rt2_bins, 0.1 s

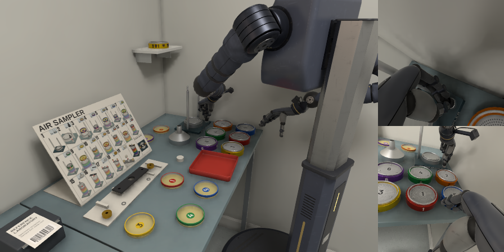R 213 -142 87, 12 37 -92, 99 -2 12, 96, tips 15 -12 123, 21 106 124, 4 106 125, -13 107 122, -28 104 102. L 605 -80 53, 6 1 -100, -99 12 -6, 4, tips 15 -36 125, 23 -55 125, 7 -56 126, -10 -41 63, -21 -40 57. Camera -404 827 572, 73 -56 -40, -61 -79 -1

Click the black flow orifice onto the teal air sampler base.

0 128 128 128 128 128 128 0 128 128 128 128 128 128 128 128 128 128 128 128 128 128 128 128 128 128 128 128 128 235 128 129 128 128 127 128 128 127 128 128 128 128 128 128 128
